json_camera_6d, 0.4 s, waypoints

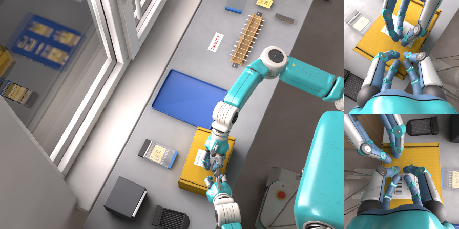R 138 183 1773, -19 87 46, -47 -49 73, 17, tips 0 -14 123, 13 0 123, 0 17 124, -14 0 123. L 146 231 1753, -12 -36 92, 58 -78 -23, 14, tips 0 14 123, 14 0 123, 0 -13 124, -14 0 123. Base. Camera 1808, -3 -40 -92
{"right": {"position": [0.138, 0.183, 1.773], "rotation": [-0.863, 0.082, -0.498, -0.470, -0.493, 0.733], "gripper": 0.017, "thumb": [0.000, -0.014, 0.123], "index": [0.013, 0.000, 0.123], "middle": [0.000, 0.017, 0.124], "ring": [-0.014, 0.000, 0.123]}, "left": {"position": [0.146, 0.231, 1.753], "rotation": [-0.805, -0.509, -0.304, 0.581, -0.780, -0.233], "gripper": 0.014, "thumb": [0.000, 0.014, 0.123], "index": [0.014, 0.000, 0.123], "middle": [0.000, -0.013, 0.124], "ring": [-0.014, 0.000, 0.123]}, "base": [0.000, 0.000, 0.000]}

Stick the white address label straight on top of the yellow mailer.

{"right": {"position": [0.152, 0.164, 1.785], "rotation": [-0.867, 0.086, -0.491, -0.466, -0.491, 0.736], "gripper": 0.021, "thumb": [0.000, -0.014, 0.123], "index": [0.014, 0.000, 0.123], "middle": [0.000, 0.020, 0.126], "ring": [-0.014, 0.000, 0.123]}, "left": {"position": [0.146, 0.234, 1.756], "rotation": [-0.808, -0.508, -0.298, 0.578, -0.782, -0.235], "gripper": 0.023, "thumb": [0.000, 0.014, 0.123], "index": [0.014, 0.000, 0.123], "middle": [0.000, -0.024, 0.127], "ring": [-0.015, 0.000, 0.123]}, "base": [0.000, 0.000, 0.000]}
